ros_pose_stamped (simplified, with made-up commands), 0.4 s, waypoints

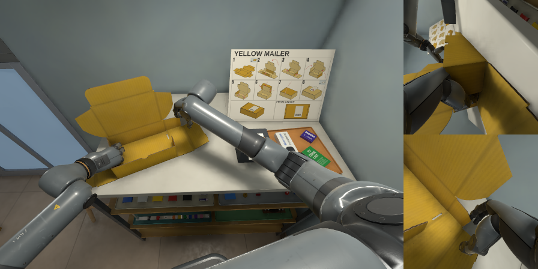R 652 -107 52, 0 0 -100, 93 37 0, 56, tips 17 11 123, 27 83 124, 6 83 124, -16 83 121. L 581 188 23, 78 10 -62, -15 99 -2, 0, tips 15 -40 123, 24 -53 125, 6 -53 124, -13 -55 120. Base. Head -17 50. Camera 120 -24 592, 62 -19 -77, -29 -96 0
right_pose: {position: {x: 0.6524, y: -0.1070, z: 0.0516}, orientation: {x: -0.563, y: -0.827, z: -0.002, w: 0.000}}
right_gripper: {position: 0.0555}
right_thumb: {thumb_x: 0.0173, thumb_y: 0.0110, thumb_z: 0.1234}
right_index: {index_x: 0.0268, index_y: 0.0829, index_z: 0.1245}
right_middle: {middle_x: 0.0056, middle_y: 0.0832, middle_z: 0.1243}
right_ring: {ring_x: -0.0158, ring_y: 0.0831, ring_z: 0.1212}
left_pose: {position: {x: 0.5813, y: 0.1884, z: 0.0228}, orientation: {x: -0.070, y: 0.896, z: 0.023, w: 0.437}}
left_gripper: {position: 0.0000}
left_thumb: {thumb_x: 0.0155, thumb_y: -0.0401, thumb_z: 0.1225}
left_index: {index_x: 0.0241, index_y: -0.0535, index_z: 0.1246}
left_middle: {middle_x: 0.0056, middle_y: -0.0532, middle_z: 0.1238}
left_ring: {ring_x: -0.0133, ring_y: -0.0545, ring_z: 0.1198}
base: {forward: 0.0000, left: 0.0000, turn_left: 0.000}
head: {pan: -0.295, tilt: 0.874}

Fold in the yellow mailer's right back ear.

right_pose: {position: {x: 0.5969, y: -0.0757, z: 0.0481}, orientation: {x: -0.600, y: -0.800, z: -0.002, w: 0.000}}
right_gripper: {position: 0.0558}
right_thumb: {thumb_x: 0.0172, thumb_y: 0.0107, thumb_z: 0.1234}
right_index: {index_x: 0.0270, index_y: 0.0829, index_z: 0.1244}
right_middle: {middle_x: 0.0056, middle_y: 0.0836, middle_z: 0.1243}
right_ring: {ring_x: -0.0161, ring_y: 0.0830, ring_z: 0.1211}
left_pose: {position: {x: 0.5834, y: 0.1934, z: 0.0087}, orientation: {x: -0.070, y: 0.895, z: 0.028, w: 0.440}}
left_thumb: {thumb_x: 0.0207, thumb_y: -0.0675, thumb_z: 0.1098}
left_index: {index_x: 0.0230, index_y: -0.0360, index_z: 0.1165}
left_middle: {middle_x: 0.0056, middle_y: -0.0450, middle_z: 0.1201}
left_ring: {ring_x: -0.0132, ring_y: -0.0540, ring_z: 0.1196}
head: {pan: -0.279, tilt: 0.870}
